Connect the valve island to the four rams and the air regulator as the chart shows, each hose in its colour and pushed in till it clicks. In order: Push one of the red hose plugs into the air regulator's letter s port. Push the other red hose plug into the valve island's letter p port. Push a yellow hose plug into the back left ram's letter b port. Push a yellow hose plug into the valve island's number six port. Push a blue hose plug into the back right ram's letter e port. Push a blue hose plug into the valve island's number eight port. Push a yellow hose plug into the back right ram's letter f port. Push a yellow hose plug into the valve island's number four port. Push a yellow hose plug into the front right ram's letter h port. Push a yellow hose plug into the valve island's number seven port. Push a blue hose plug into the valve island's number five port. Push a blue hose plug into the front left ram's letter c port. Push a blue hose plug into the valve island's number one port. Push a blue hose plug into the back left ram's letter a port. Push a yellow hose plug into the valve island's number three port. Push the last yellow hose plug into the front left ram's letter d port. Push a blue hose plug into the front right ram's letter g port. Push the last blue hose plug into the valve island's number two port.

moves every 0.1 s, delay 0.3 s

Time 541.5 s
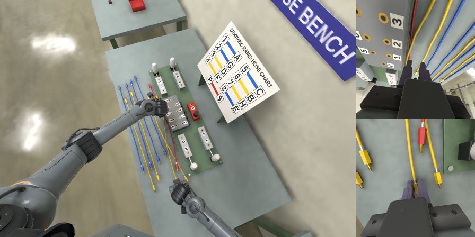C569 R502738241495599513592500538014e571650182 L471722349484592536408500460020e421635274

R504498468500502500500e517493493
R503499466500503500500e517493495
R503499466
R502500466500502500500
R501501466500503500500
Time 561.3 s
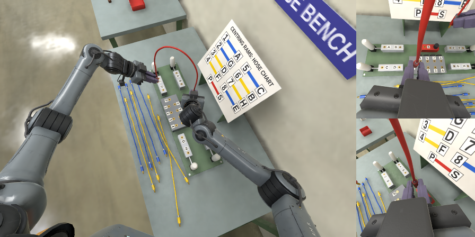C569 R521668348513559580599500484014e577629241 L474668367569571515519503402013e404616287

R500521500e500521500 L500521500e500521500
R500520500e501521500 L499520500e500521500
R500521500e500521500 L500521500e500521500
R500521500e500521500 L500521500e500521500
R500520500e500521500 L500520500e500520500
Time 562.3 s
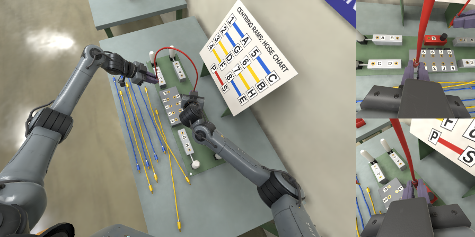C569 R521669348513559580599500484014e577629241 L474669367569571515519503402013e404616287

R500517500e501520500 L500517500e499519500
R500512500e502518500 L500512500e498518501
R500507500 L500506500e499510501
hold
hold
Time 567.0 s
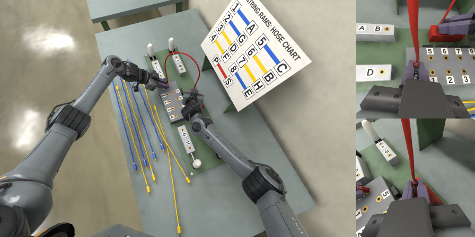C569 R523684360513557581599502484014e566630244 L487684369570569515518503402013e417618290

R500500500e502497503 L500500499
R500499500
L500499500
hold
hold
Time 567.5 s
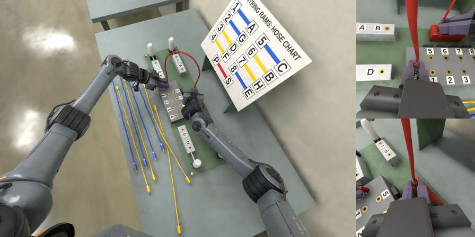C569 R523683361513559580599501484014e566629245 L487684369569571515519503402013e416618290

R500499500500500500514 L500499500500500500514
R500499500500500500506 L500499500500500500506
hold
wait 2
L500500500
R499495496 L496496499
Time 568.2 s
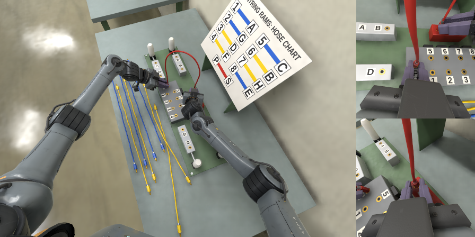C569 R523683361512559580599501484023e566629245 L487684369569571515519503402013e417618290

R498485488 L488486497
R497473483 L482473496
R497462483 L482461496
R498457487 L486457498
R499460491 L491460499
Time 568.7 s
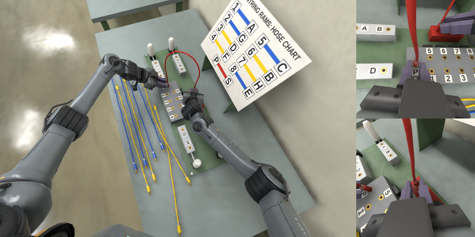C569 R522680358512559580599501484020e569629244 L484680368569571515519503402019e413618289

R499468494 L495468499
R500476496 L496477499
R500485498 L498486499
R500493500 L499494500
hold
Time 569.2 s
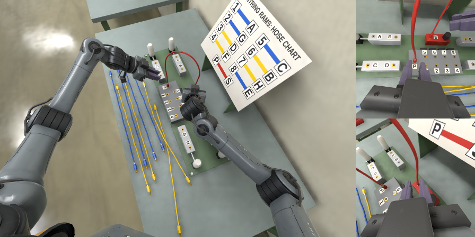C569 R521660351512559580599501484020e577629242 L478660367569571516519503402019e404614288

R500500500 L500500500
hold
R500499500e503496502 L500498500
R500494500e503491502 L500494500e498491501
R500487500e501486500 L500487501e498484501
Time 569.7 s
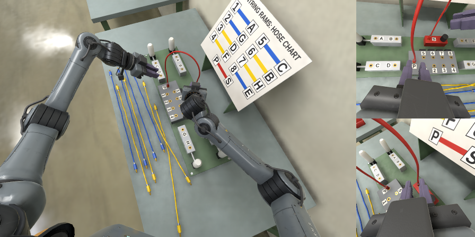C569 R521655351512559580599501484020e577628242 L477656367569571515519503402019e403613289

R500481500e500482500 L500481501e500480500
R500476500e500480500 L500477500e500479501
R500475500e500480500 L500475499e500479501
R500478501e500480500 L500477500e500479500
R500480500e500480500 L500480500e500479500
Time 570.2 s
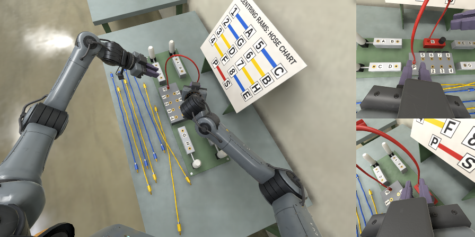C569 R521655351512559580599501484020e578629243 L477655367569571515519503402019e402613289

R500480500e500480500 L500481500e500480500
R500480500e500480500 L500480500e501480500
R500481500e500479500 L500480500e501480500
R500480500e500479500 L501480500e500479500
R500479500e500479500 L501480500e500479500
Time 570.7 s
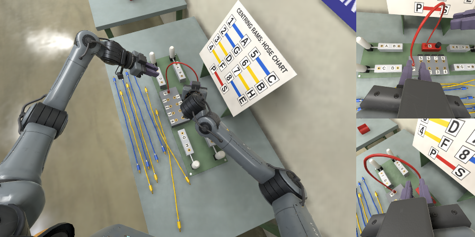C569 R521654351512559580599501484020e578629243 L477654367569571515519503402019e402613289

R500479500e500479500 L500479500e500479500
R500479500e500479500 L500479500e500479500
R500481500e500479500 L500481500e500480500
R500487500e500481500 L500487500e501482499
R500494500e500489500 L500494500e501490499
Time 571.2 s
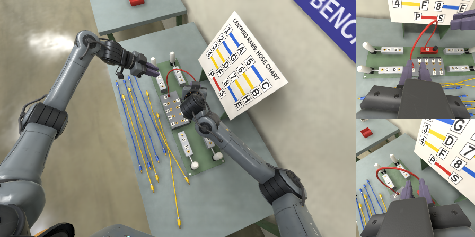C569 R521654351512559580599501484020e578629243 L477654367569571515519503402019e402613289

hold
hold
hold
hold
R498498491 L492498498499503503500e496489505
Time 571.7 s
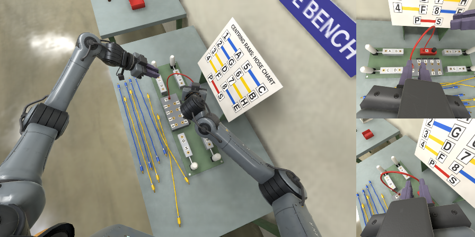C569 R521656351512559580599501484020e578628243 L477656367569571515519503402019e403612289

R495497480 L485497497499507506500e494479511
R494499476500499500500 L483497499499510509500e499471516
R494500475500498500500 L484499499498512512500e506466520
R494501474500497500500 L485500500499513513500e510465520
R493502472499495500500 L485502499500513513500e512469518
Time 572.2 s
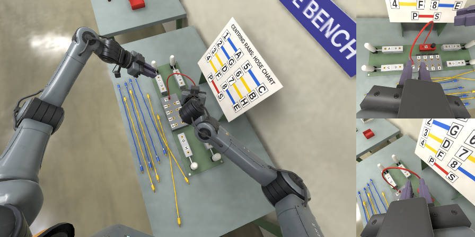C569 R520655345512559580599501484020e580627242 L473656366565575510512503401019e401608291

R492505469497494500500 L485503499500514513500e516469516
R492508467495493500500 L486505500501514513500e518473514
R492509466491492500500 L487508501502513513500e518477512
R493511463488492499500 L488511501503513513500e518481511
R492514462487493499500 L488513501503513513500e518484508
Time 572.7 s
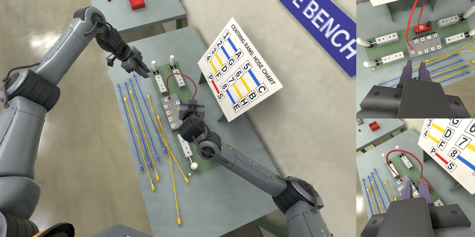C569 R516657329505561579600501493020e587628236 L465657366546589495486502401019e406590301

R493516463487493499500 L489515502504513512500e516488507
R494518462486493498500 L490518503505514512500e515494504
R495521461486493498500 L491521502505514512500
R495524462486493498500 L492524502506513512500
R495525462486493497500 L494525503507513511500
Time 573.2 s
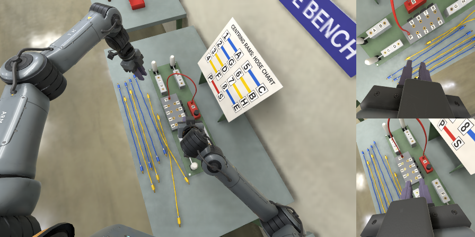C569 R512664309496577563600499507020e580642217 L458664367522597492461502408019e416581306

R496527463486493496500 L494527504507513511500
R498529464486493496500 L495529504507513510500
R499531465486493496500 L497530504508514510500
R498532465486493495500 L497532504509514510500
R499533467487493495500 L499533504509513509500
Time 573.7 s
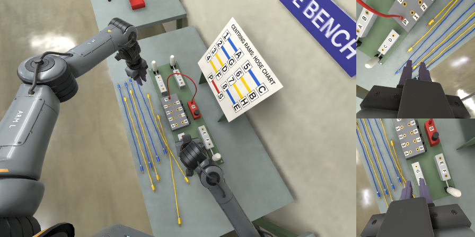C569 R510678288493592540598498522020e565651196 L454677369500600501438501421019e422583307

R500534470487493495500 L499533504509513508500
R500533472487494494500 L500532504510514507500
R500532474487494493500 L500532504511514507500
R501531477487493493500 L501531504511513506500
R502530479487493493500 L502531503511513506500
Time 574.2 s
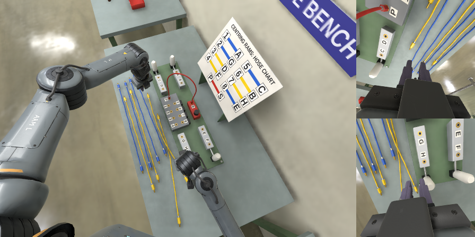C569 R509696270499599514594496535020e557652186 L453695371485597519420500440019e426591306

R502528482486494493500 L501529503512513506500
R502526485486495492500 L502526503513512505500
R501520490488496492500 L502521502512509504500
R501515493490498493500 L501515501511505503500
R501509496492499495500 L501510501509502502500
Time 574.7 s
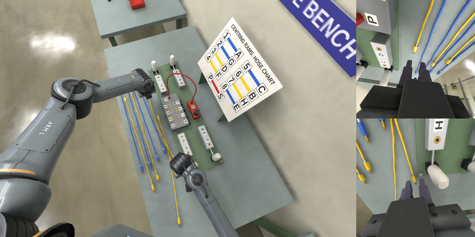C569 R510713258512599489588494548020e553652187 L454712373482588543407499462019e427600302

R500505498494500496500 L500506500506501502500
hold
L500500501501500500500
R500500500499500500500 L500500500
hold
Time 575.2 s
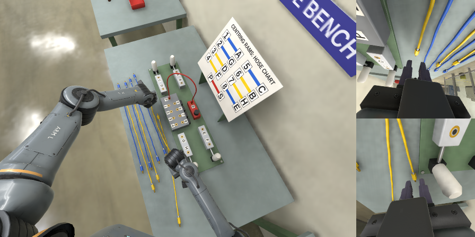C569 R511719255523594475586493551020e548652195 L454719373481579558405500469019e428606300

hold
R502509495496501498500 L498509505503500501500
R504517490492501495500 L496516509505500502500
R505519488491501494500 L498512505503500501500
R504518489492501495500
